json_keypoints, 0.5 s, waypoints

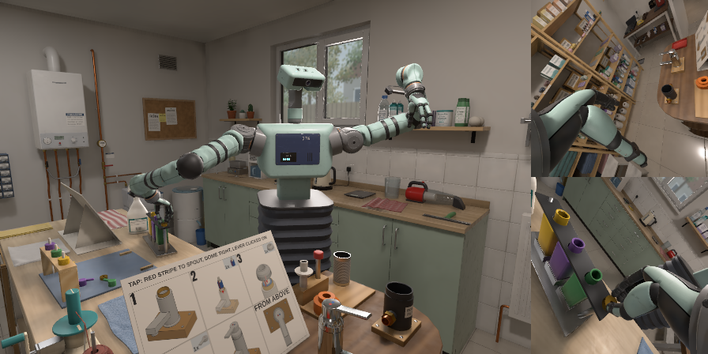R 18 -573 159, 0 0 -100, -74 67 0, 13, tips 14 28 105, 18 52 105, 4 54 107. L 319 367 561, 0 0 -100, -100 0 0, 81, tips 13 10 103, 18 -89 104, 3 -90 105. Base. Camera 1360 -246 571, -98 9 -17, 9 100 -1
{"right": {"points": [17.6, -573.2, 278.8, 29.6, -583.7, 158.7, 5.6, -561.7, 158.8], "thumb": [13.8, 27.7, 104.6], "index": [18.0, 51.8, 105.5], "middle": [3.7, 54.0, 106.9]}, "left": {"points": [318.9, 367.3, 680.5, 268.7, 367.1, 560.5, 369.3, 367.1, 560.6], "thumb": [12.7, 10.3, 103.3], "index": [17.8, -89.0, 104.3], "middle": [3.4, -89.5, 105.2]}, "base": [0.0, 0.0, 0.000]}

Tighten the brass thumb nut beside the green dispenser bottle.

{"right": {"points": [18.8, -572.4, 283.2, 35.3, -571.0, 163.2, 2.3, -574.7, 163.2], "thumb": [13.2, 26.7, 104.6], "middle": [3.8, 52.6, 106.1]}, "left": {"points": [319.3, 366.4, 680.6, 269.1, 366.4, 560.6, 369.7, 366.4, 560.6]}}
